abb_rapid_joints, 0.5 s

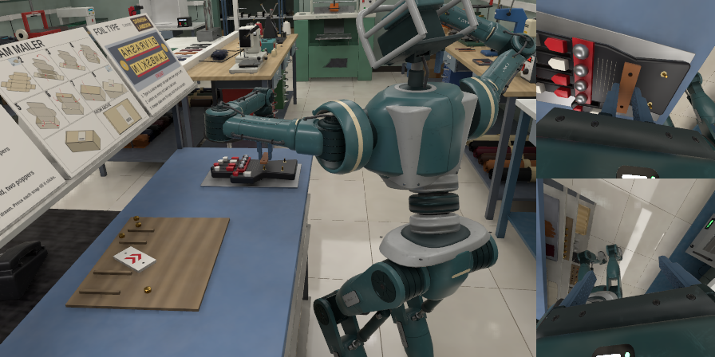R joints 149 66 -107 112 -53 115 -130, 312 -310 321, 0 0 -100, 0 -100 0, 110. L joints 93 44 -93 96 92 -90 17, 487 213 71, -1 1 -100, -56 -83 0, 23. Torso joints 317. Base. Camera -787 800 646, 82 -38 -43, -44 -90 -5
T_ROB_R: MoveAbsJ [148.5,66.2,-106.9,111.5,-53.3,115.2,-129.7], vmax, fine, tool0;
T_ROB_R: g_MoveTo 110.0;
T_ROB_L: MoveAbsJ [93.4,44.5,-93.3,95.8,92.3,-89.7,16.9], vmax, fine, tool0;
T_ROB_L: g_MoveTo 22.8;
Set_torso [316.6];
Set_base [0.0,0.0,0.0];

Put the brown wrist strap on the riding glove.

T_ROB_L: MoveAbsJ [92.1,45.1,-93.4,95.9,91.8,-88.2,16.4], vmax, fine, tool0;
T_ROB_L: g_MoveTo 13.0;
Set_base [0.0,0.1,0.0];
